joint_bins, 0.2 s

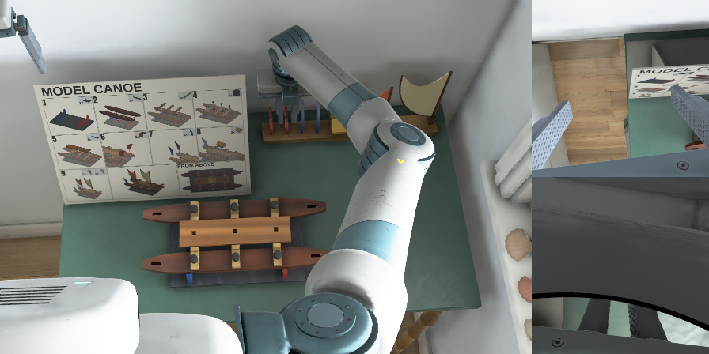R joints 54 30 -68 59 62 -76 31, 695 -316 79, 0 0 -100, -9 -100 0, 18. L joints 74 30 -67 78 73 -101 44, 711 217 359, 0 0 -100, 0 -100 0, 128. Torso joints 901. Base. Camera -23 -158 1362, 41 -6 -91, -15 -99 0

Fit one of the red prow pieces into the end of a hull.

126 125 128 122 127 132 125 36 128 128 128 128 128 128 128 255 128 128 128 128
